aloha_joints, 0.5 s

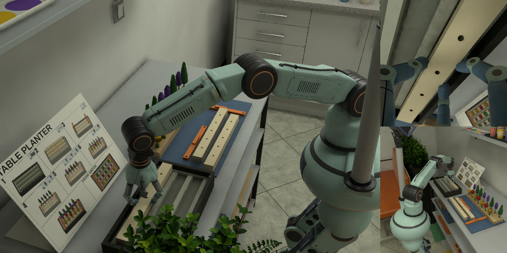R joints -41 61 49 -9 67 44, 517 429 78, 4 -7 -100, 100 0 4, 41, tips 0 -32 147, 23 13 146, -23 14 146. Torso joints 309. Base. Camera 80 1215 981, 28 -76 -59, -94 -34 0
[-0.714, 1.056, 0.863, -0.153, 1.174, 0.772, 0.29, 0.000, -0.032, 0.147, 0.023, 0.013, 0.146, -0.023, 0.014, 0.146, 0.309, 0.000, 0.000, 0.000]

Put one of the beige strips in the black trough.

[-0.713, 1.072, 0.866, -0.154, 1.153, 0.774, 0.18, 0.000, -0.022, 0.144, 0.021, 0.008, 0.144, -0.022, 0.008, 0.145, 0.309, 0.000, 0.000, 0.000]
